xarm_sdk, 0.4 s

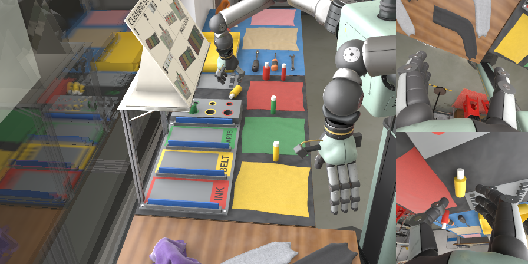R 384 -615 102, -19 -28 -94, 85 -53 -1, 53, tips 0 -36 145, 23 34 147, 0 34 147, -23 35 146. L 380 411 376, 0 0 -100, 0 -100 0, 126, tips 0 76 145, 23 -74 147, 0 -74 147, -23 -74 147. Base. Camera 765 1136 1097, -10 -81 -58, -98 17 -7
right.set_servo_cartesian([383.6, -615.0, 102.4, -179.3, 19.8, 58.0])
right.set_gripper_position(356)
right.move_thumb(0.0, -36.1, 145.0)
right.move_index(23.0, 34.0, 146.8)
right.move_middle(0.0, 34.4, 146.6)
right.move_ring(-23.0, 34.7, 146.2)
left.set_servo_cartesian([379.8, 410.5, 375.8, 180.0, 0.1, 0.0])
left.set_gripper_position(850)
left.move_thumb(0.0, 75.7, 144.9)
left.move_index(23.0, -74.1, 146.5)
left.move_middle(0.0, -74.1, 146.5)
left.move_ring(-23.0, -74.1, 146.5)
base.move(0.0, 0.0, 0.0)

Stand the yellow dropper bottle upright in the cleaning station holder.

right.set_servo_cartesian([376.6, -617.9, 97.5, -180.1, 21.8, 51.6])
right.set_gripper_position(354)
right.move_thumb(0.0, -36.2, 144.9)
right.move_index(23.0, 33.9, 146.9)
right.move_middle(0.0, 34.0, 146.5)
right.move_ring(-23.0, 34.5, 146.2)
left.set_servo_cartesian([379.7, 410.5, 376.0, 180.0, 0.1, 0.0])
